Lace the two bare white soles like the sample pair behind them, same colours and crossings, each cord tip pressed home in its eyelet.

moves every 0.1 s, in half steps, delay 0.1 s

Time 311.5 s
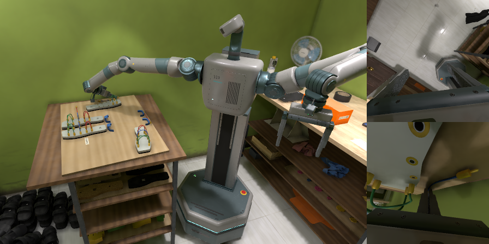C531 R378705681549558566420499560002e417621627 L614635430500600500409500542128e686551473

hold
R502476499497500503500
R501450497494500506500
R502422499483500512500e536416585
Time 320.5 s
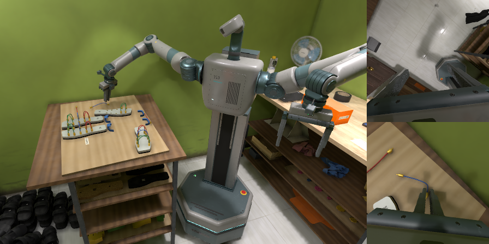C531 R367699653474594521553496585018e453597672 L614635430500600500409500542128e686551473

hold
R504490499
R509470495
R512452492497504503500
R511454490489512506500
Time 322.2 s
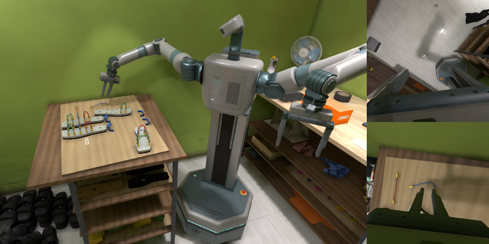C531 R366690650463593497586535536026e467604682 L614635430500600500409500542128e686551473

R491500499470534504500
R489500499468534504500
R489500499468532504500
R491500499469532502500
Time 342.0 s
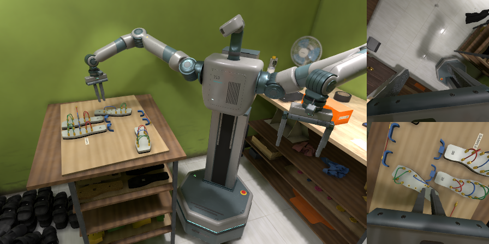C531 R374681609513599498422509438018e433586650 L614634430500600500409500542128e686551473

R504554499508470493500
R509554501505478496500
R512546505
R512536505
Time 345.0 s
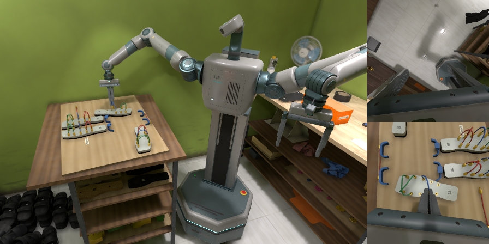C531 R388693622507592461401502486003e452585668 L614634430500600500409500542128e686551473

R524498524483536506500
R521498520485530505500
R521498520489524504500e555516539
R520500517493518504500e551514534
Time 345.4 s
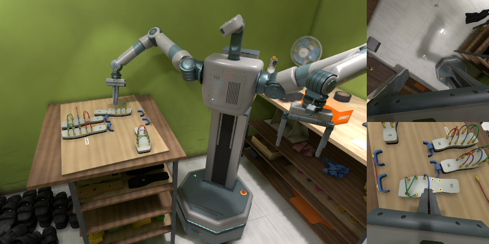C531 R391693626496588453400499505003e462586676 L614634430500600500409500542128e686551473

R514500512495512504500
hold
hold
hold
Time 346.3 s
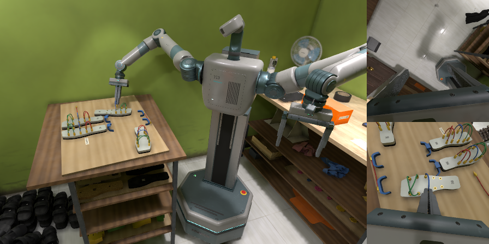C531 R393693628492587451401497511003e467588679 L614634430500600500409500542128e686551473

R500514506
R500516500507500502500
R503520497521500506500
R504528494523500507500
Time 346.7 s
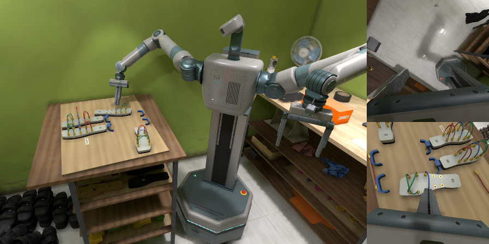C531 R392696629492588453401496511003e465587678 L614634431500600500409500542128e686551473

R505538496
R503542497509500501500
R501534502
R501526504
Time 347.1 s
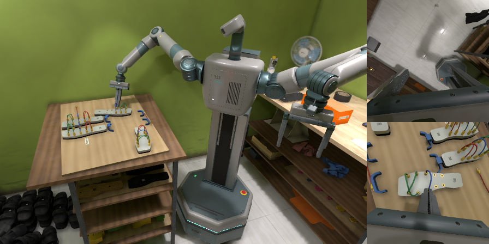C531 R393698628488591460401492511003e463585676 L615635430500600500409500542128e686551473

R501514504
R501508502505498496500
hold
R501508502
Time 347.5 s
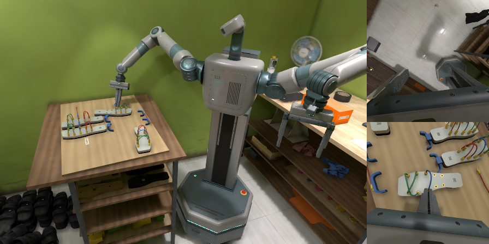C531 R393698628489591461401492510003e463584676 L614635430500600500409500542128e686551473

hold
hold
R501508502502500499515
hold
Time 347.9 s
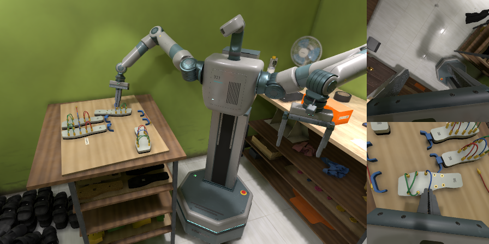C531 R393698628489591461401492510008e463584676 L614635430500600500409500542128e686551473

R503508501
hold
R504484507500500500500
R509462516e521480506
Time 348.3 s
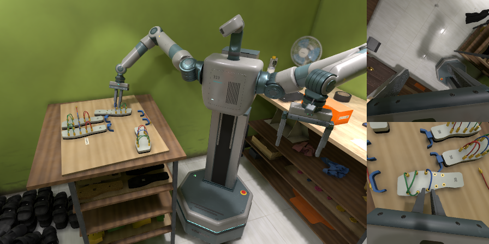C531 R393699628489592462401493510018e462583675 L614634430500600500409500542128e686551473

R514444523499506496500e529466505
R518438524494518489500e528464503
R519444519493528483500
R519456513491534478500
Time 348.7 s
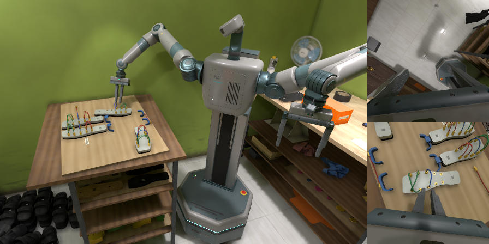C531 R395690632491591461402498519018e467577676 L614634430500600500409500542128e686551473

R520466508492536475500
R520474504491538473500
R523480501491538473500e511492503
R527484498491538473500e513498506
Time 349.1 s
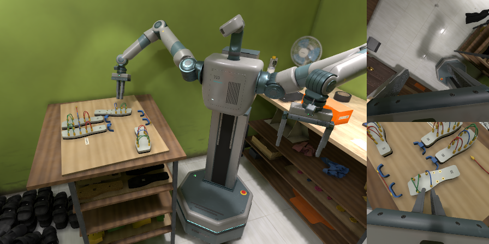C531 R399685632496590458409514540018e469574675 L614634430500600500409500542128e686551473

R530488495494538475500e515500508
R532492494493538473500e516504510
R531496492493538473500e511504507
R531498492493538473500e511506509
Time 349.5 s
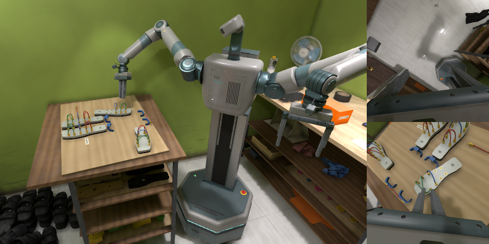C531 R404683631500589454425530559018e471574677 L614635430500600500409500542128e686551473

R531498492495538472500e511504507
R531500492495536472500
R533500491497536472500e504498501
R533500491497536472500e508504506
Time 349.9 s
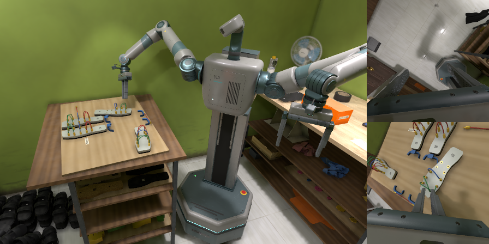C531 R409683630504587452446543573018e473574678 L614635430500600500409500542128e686551473

R530500490497538472500e508502504
R530500490497536472500e509508508
R531502492496536470500e506508506
R531502492496536470500e503504503
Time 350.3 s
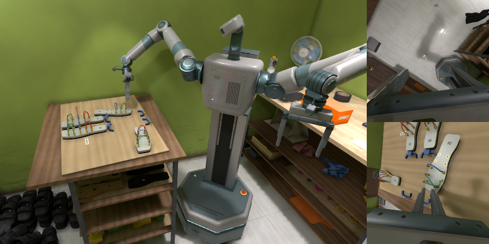C531 R414684628508586449472551581018e474575679 L614634430500600500409500542128e686551473

R531504492498536469500e503502501
R531502492499536471500e506506504
R530502490500534468500e503504503
R531504492500534468500
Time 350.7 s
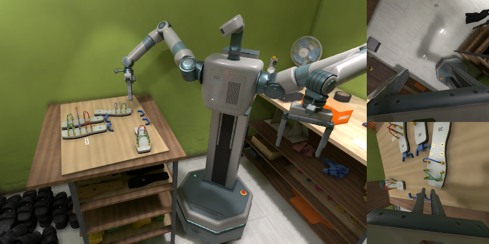C531 R419684626512583446501554584018e475575680 L614634430500600500409500542128e686551473

R531506492500534468500e503506503
R531506492500534468500e503506503
R530504490500534468500e506508506
R531504492502534468500e509508508
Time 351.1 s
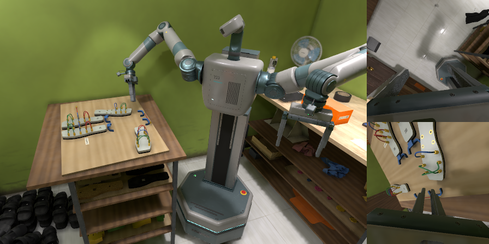C531 R424686625517581443529551581018e476576680 L614634430500600500409500542128e686551473

R531506492502534468500e503506503
R529506493502534468500e500500500
R529506493504532467500e501508504
R529506491504532467500e501508504
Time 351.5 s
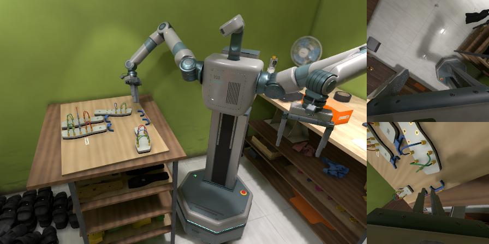C531 R429687623520578441554542573018e476577680 L614634430500600500409500542128e686551473

R529508491504532467500
R531508492503532465500e496510501
R531510492503532465500e499508503
R529510491505532465500e499512504
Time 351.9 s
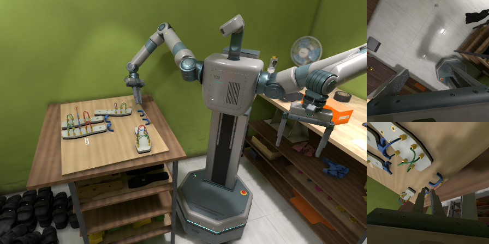C531 R434689621524575438575526561018e476579681 L614635430500600500409500542128e686551473

R529510493506530467500e502514506
R531510492506528467500e502512506
R535512491505526471500
R539516490505522475500
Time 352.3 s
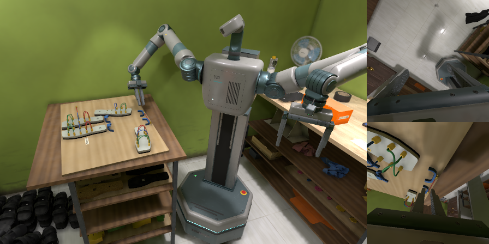C531 R440691620528572436588508547018e476581682 L614634430500600500409500542128e686551473

R535514491503516482500
R523508493
hold
hold
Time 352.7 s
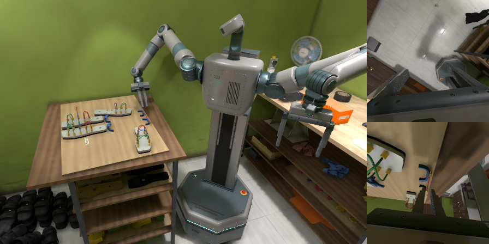C531 R444693618529570435591500541018e476581682 L614635430500600500409500542128e686551473

hold
hold
hold
R501500502
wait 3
R508520480502500499497e501526508
R517542461e495542510
R523554448
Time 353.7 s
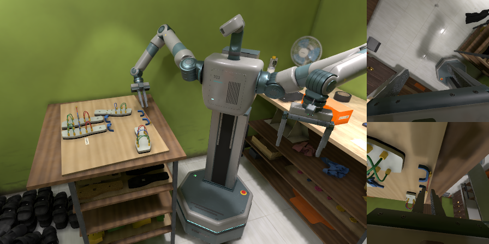C531 R444695617529571435591500541015e475584683 L614635430500600500409500542128e686551473

R524552450
R519542460
R514530472
R510516484
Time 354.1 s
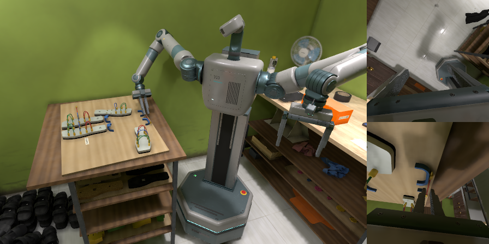C531 R448704609529571436591499541015e471590682 L614634430500600500409500542128e686551473

hold
hold
hold
R501500502500500500485
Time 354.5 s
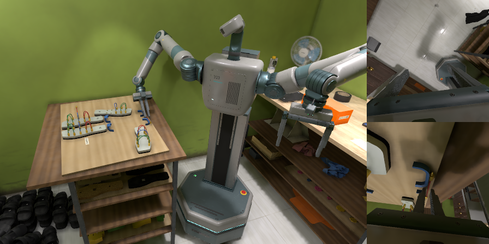C531 R449705607529571436591500541015e471590682 L614634430500600500409500542128e686551473

hold
hold
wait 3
R500480500
R497460499
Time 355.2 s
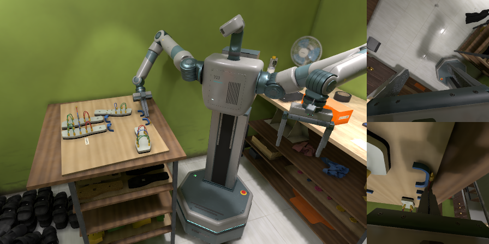C531 R449705607529571436591499541002e471590682 L614635430500600500409500542128e686551473

R491436492
R482424485
R464422472498496501500
R447428460498492501500e481490487
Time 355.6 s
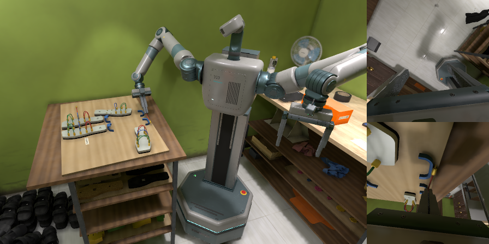C531 R446694605529571436591499541002e472582680 L614635430500600500409500542128e686551473

R436446451498486501500e462512485
R436464451498486501500e453528484
R455480466498490501500e462526487
Re481516493
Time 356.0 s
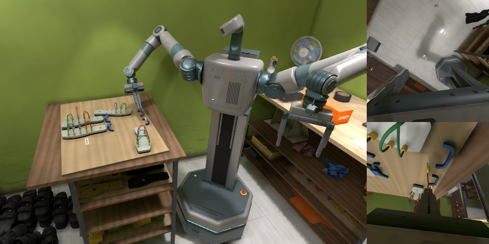C531 R436686597534571438588500548002e465585678 L614635430500600500409500542128e686551473

hold
hold
R503498501500500500500
hold
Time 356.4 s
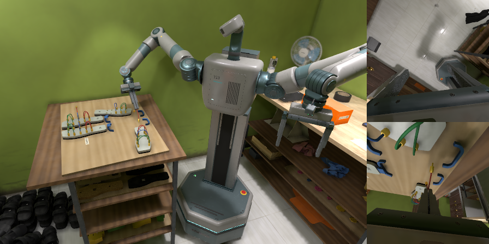C531 R434685596534571438587500549002e465585678 L614634430500600500409500542128e686551473

hold
hold
hold
R477498480500492500500e471518488
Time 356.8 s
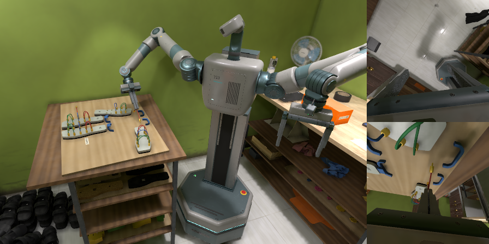C531 R434685596535571438587500549002e465585677 L614635430500600500409500542128e686551473

R450498457500484500500e442546477
R427500431500478500500e409554454
R420500414500476500500e395550435
R428500401501476502500e390546420
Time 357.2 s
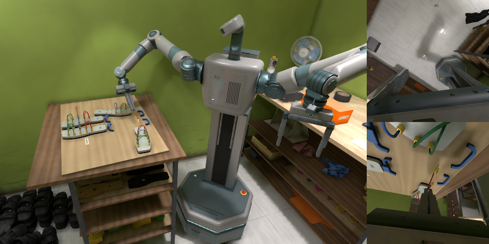C531 R425685588541570442582500557002e451593670 L614634430500600500409500542128e686551473

R442498391501474502500
R463496384501474502500
R480496378500474500500
R495500375498474501500
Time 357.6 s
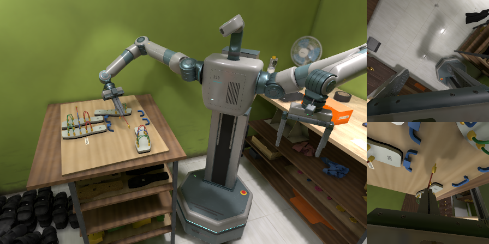C531 R415685569550571450572499570002e434600655 L614634430500600500409500542128e686551473

R506508374498476501500
R511530383498478501500
R513552397499484503500
R509574424501490502500
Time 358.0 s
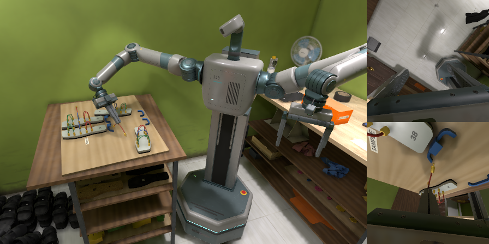C531 R415688547557570457561499580002e422609638 L614635430500600500409500542128e686551473

R507580449
R505572475
R503558491498502501517
R501534497
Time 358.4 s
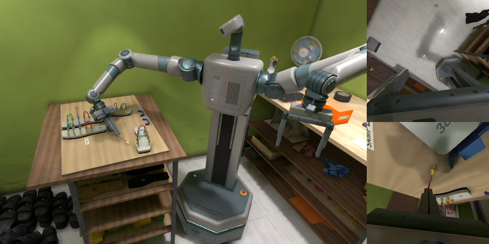C531 R416702538558571459558499581002e417614629 L614635430500600500409500542128e686551473

R503516501
R502502499501500502500
hold
hold
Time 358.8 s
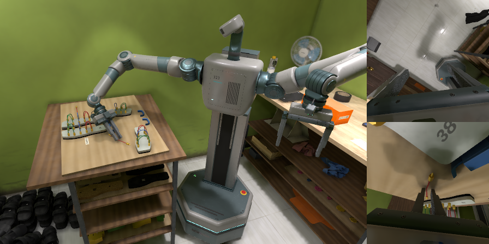C531 R416705538557571459559500581019e417615628 L614634430500600500409500542128e686551473

hold
hold
hold
hold
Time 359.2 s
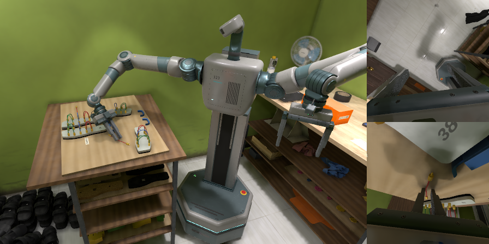C531 R416705538557571459558500581019e417615628 L614634430500600500409500542128e686551473

R503496501
hold
hold
hold
hold
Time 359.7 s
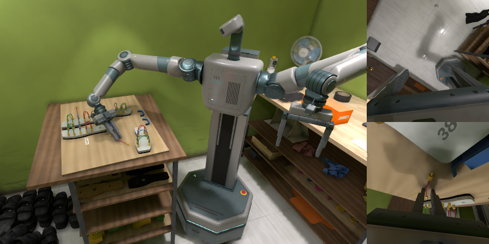C531 R416705538557571459558500581019e417614628 L614634430500600500409500542128e686551473

R512484492496494493500
R522474482491488486500
R531470473488482481500
R538478469487480479500
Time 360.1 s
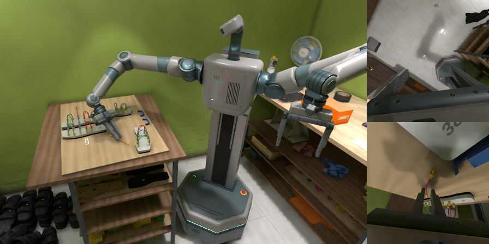C531 R419702536563567459555500584019e416616626 L614634430500600500409500542128e686551473

R543498471488484483500
R545516475492490488500
R540522481
R531520486
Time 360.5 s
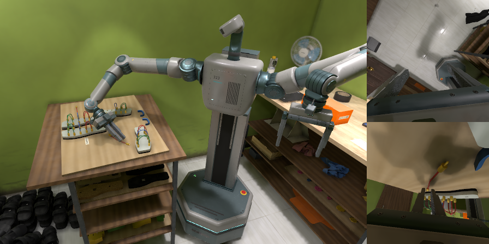C531 R425703531572558461547500588019e414620620 L614635430500600500409500542128e686551473

R519512494
R508504498
hold
hold
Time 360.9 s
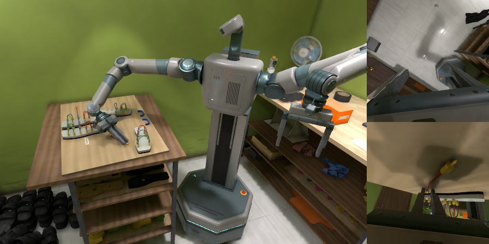C531 R428705530572557461547500588019e414621619 L614634430500600500409500542128e686551473

R503498501500500500481
hold
hold
hold
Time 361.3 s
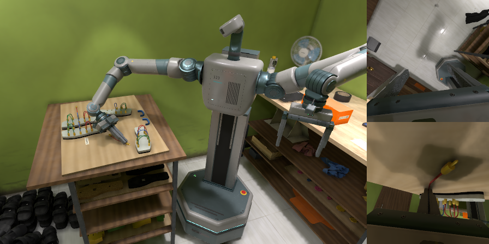C531 R428705530573557461547500588002e414621619 L614635430500600500409500542128e686551473

hold
hold
hold
R501474502501500504500
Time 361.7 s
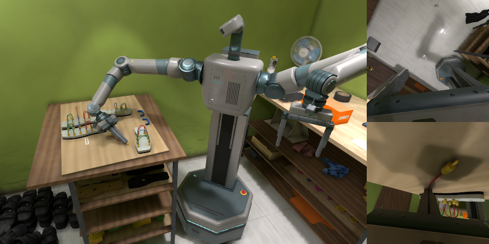C531 R428705530573557461547500588002e414621619 L614635430500600500409500542128e686551473

R501448502504500507500
R499422504508500518500
R500410506513500527500
R497402511517502534500
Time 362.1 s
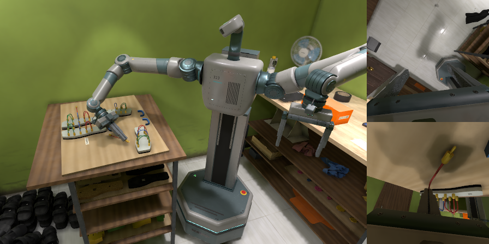C531 R428696530568563463547500588002e416615625 L614634430500600500409500542128e686551473

R494402514519504538500
R490404522515508541500
R488410527512510542500
R486416534510512543500
